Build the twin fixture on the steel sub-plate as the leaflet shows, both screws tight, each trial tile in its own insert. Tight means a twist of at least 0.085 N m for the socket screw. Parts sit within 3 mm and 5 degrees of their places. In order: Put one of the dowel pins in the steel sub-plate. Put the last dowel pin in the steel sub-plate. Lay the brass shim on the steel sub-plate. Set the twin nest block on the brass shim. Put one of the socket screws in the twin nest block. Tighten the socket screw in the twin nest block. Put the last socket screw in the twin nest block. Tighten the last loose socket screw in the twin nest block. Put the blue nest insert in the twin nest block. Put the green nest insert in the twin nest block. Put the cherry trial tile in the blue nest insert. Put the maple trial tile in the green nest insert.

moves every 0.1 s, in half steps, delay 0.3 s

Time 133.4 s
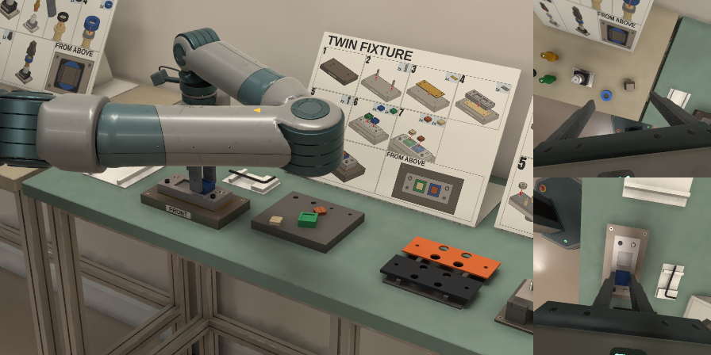C527 R465695623500600500557500582031e512638553 L363639721500600500598500483128e292594680

hold
hold
R498500499500500500515
R498500499500500500509
hold
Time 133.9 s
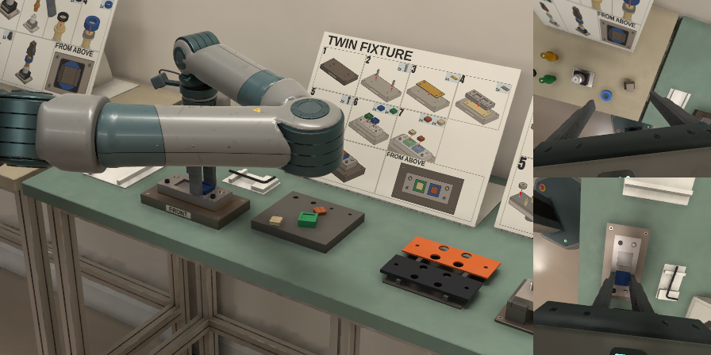C527 R465697623500600500557500582031e512638553 L363639721500600500598500483128e292594680

hold
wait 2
R505478493500506500500
R518458488500516500500
R554450472500544500500
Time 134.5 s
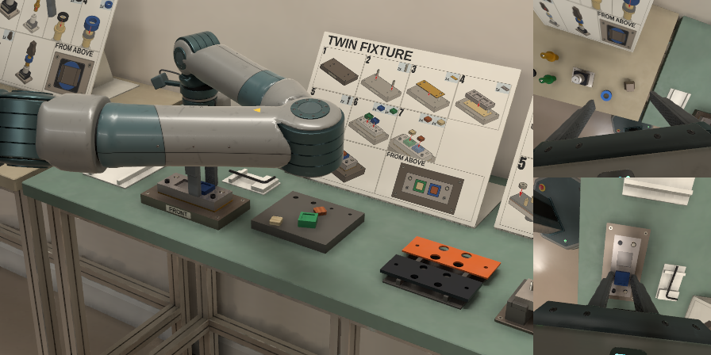C527 R465697623500600500557500582040e512638553 L363639721500600500598500483128e292594680

R587460456500570500504
R615474445500590500500e477454383
R628486437500598500500e470456383
R632494434500600500500e467464391
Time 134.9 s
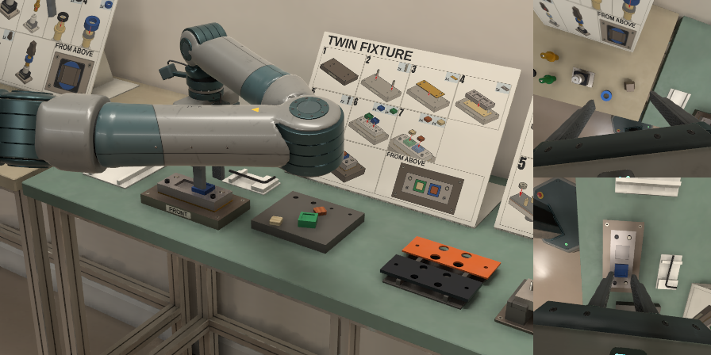C527 R470691621500600500567500574040e511636549 L363639721500600500598500483128e292594680

R633502433500598497500
R632510435500592497500
R626518437500582497500
R602526450500560497500
